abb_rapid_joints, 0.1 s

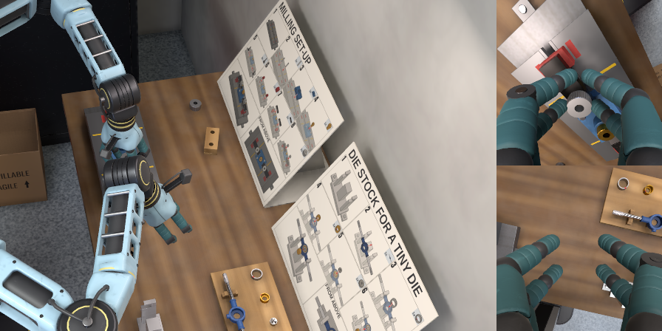R joints 82 54 -80 128 -114 83 -30, 463 -139 1036, 42 10 -90, 24 -97 0, 38, tips 19 -27 131, 19 27 131, -19 27 131, -19 -27 131. L joints 93 40 -105 114 -93 77 -142, 408 111 945, 0 0 -100, -80 60 0, 3, tips 19 10 131, 19 -10 131, -19 -20 131, -19 20 130. Torso joints 742. Base. Camera 224 -1083 2387, 24 60 -76, 96 -28 8
T_ROB_R: MoveAbsJ [81.8,54.1,-80.2,127.6,-113.9,82.6,-30.3], vmax, fine, tool0;
T_ROB_R: g_MoveTo 37.6;
T_ROB_R: Set_thumb [18.6,-27.0,131.2];
T_ROB_R: Set_index [18.6,26.8,131.1];
T_ROB_R: Set_middle [-18.6,26.6,130.9];
T_ROB_R: Set_ring [-18.6,-26.8,131.1];
T_ROB_L: MoveAbsJ [93.5,39.6,-105.4,114.3,-93.1,76.6,-141.9], vmax, fine, tool0;
T_ROB_L: g_MoveTo 3.0;
T_ROB_L: Set_thumb [18.6,9.6,130.9];
T_ROB_L: Set_index [18.6,-9.6,131.1];
T_ROB_L: Set_middle [-18.6,-19.8,130.6];
T_ROB_L: Set_ring [-18.6,20.2,130.4];
Set_torso [742.3];
Set_base [0.0,0.0,0.0];

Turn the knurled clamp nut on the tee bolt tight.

T_ROB_R: g_MoveTo 38.1;
T_ROB_R: Set_thumb [18.6,-27.4,130.5];
T_ROB_R: Set_index [18.6,27.1,131.2];
T_ROB_R: Set_middle [-18.6,27.4,131.3];
T_ROB_R: Set_ring [-18.6,-27.1,131.2];
T_ROB_L: MoveAbsJ [94.2,40.6,-106.0,115.7,-92.9,76.3,-160.7], vmax, fine, tool0;
T_ROB_L: g_MoveTo 2.9;
T_ROB_L: Set_index [18.6,-9.2,131.0];
T_ROB_L: Set_middle [-18.6,-3.0,124.6];
T_ROB_L: Set_ring [-18.6,3.5,124.5];
Set_base [-0.1,0.2,0.0];
